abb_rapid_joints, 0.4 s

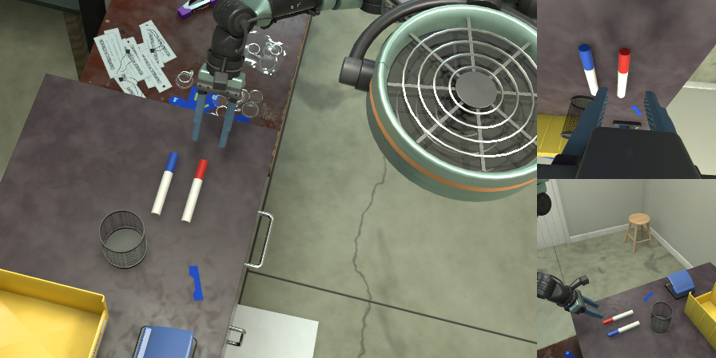R joints 58 63 -84 102 -88 77 -50, 473 104 95, 1 59 -81, -100 0 0, 42. Torso joints 715. Camera 331 781 1434, 1 -42 -91, -97 -22 9
MoveAbsJ [57.9,63.4,-84.2,102.4,-88.1,76.5,-49.8], vmax, fine, tool0;
g_MoveTo 42.0;
Set_torso [715.3];

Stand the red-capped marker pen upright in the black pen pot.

MoveAbsJ [58.1,59.6,-86.9,97.2,-89.1,73.8,-56.4], vmax, fine, tool0;
